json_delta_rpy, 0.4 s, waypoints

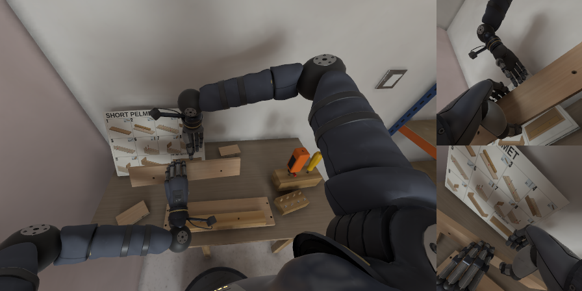R 524 -96 1053, -39 14 -91, 90 -17 -41, 38, tips 15 20 124, 21 73 125, 4 73 125, -13 74 122, -28 76 109. L 497 -48 988, 89 -20 -41, -38 16 -91, 70, tips 14 -5 124, 21 -90 125, 4 -90 125, -13 -91 122, -27 -86 109. Base. Camera 125 -31 1503, 63 -28 -72, -41 -91 0

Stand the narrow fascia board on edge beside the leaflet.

{"right": {"position": {"x": -21.1, "y": 6.0, "z": -47.9}, "rotation": {"roll": 0.9, "pitch": 0.0, "yaw": -1.8}, "thumb": {"thumb_x": -0.3, "thumb_y": -0.1, "thumb_z": 0.3}, "index": {"index_x": 0.0, "index_y": 0.0, "index_z": -0.8}, "middle": {"middle_x": 0.0, "middle_y": -0.7, "middle_z": 0.2}, "ring": {"ring_x": 0.0, "ring_y": -0.2, "ring_z": 0.0}, "little": {"little_x": 0.0, "little_y": -0.2, "little_z": 0.0}}, "left": {"position": {"x": -1.3, "y": -1.6, "z": 1.0}, "rotation": {"roll": -0.2, "pitch": -0.4, "yaw": -0.2}, "grip": 0.58, "thumb": {"thumb_x": 4.0, "thumb_y": -54.0, "thumb_z": -15.0}, "index": {"index_x": -0.9, "index_y": 30.8, "index_z": -4.0}, "middle": {"middle_x": 0.6, "middle_y": 16.1, "middle_z": -2.0}, "ring": {"ring_x": 1.0, "ring_y": 8.0, "ring_z": 0.0}}, "base": {"forward": -0.1, "left": 0.0, "turn_left": 0.0}}
